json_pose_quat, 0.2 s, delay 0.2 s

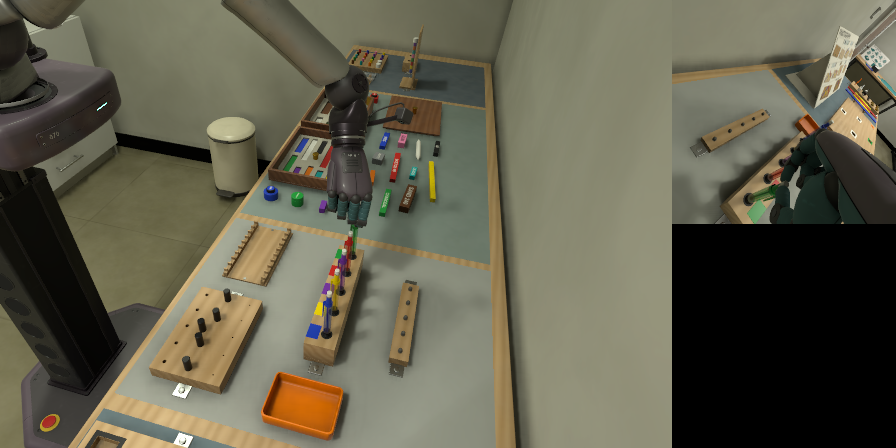R 660 66 141, 0 0 -100, 35 -94 0, 0, tips 17 35 106, 19 54 107, 6 43 69, -10 41 61, -21 40 55. Base. Camera 752 -544 649, -16 75 -64, 97 25 5
{"arm": {"position": [0.660, 0.066, 0.141], "rotation": [0.001, -0.984, -0.178, -0.001], "gripper": 0.000, "thumb": [0.017, 0.035, 0.106], "index": [0.019, 0.054, 0.107], "middle": [0.006, 0.043, 0.069], "ring": [-0.010, 0.041, 0.061], "little": [-0.021, 0.040, 0.055]}, "base": [0.000, 0.000, 0.000]}

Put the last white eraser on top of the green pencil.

{"arm": {"position": [0.660, 0.066, 0.140], "gripper": 0.007, "thumb": [0.017, 0.030, 0.107], "index": [0.018, 0.059, 0.107]}}
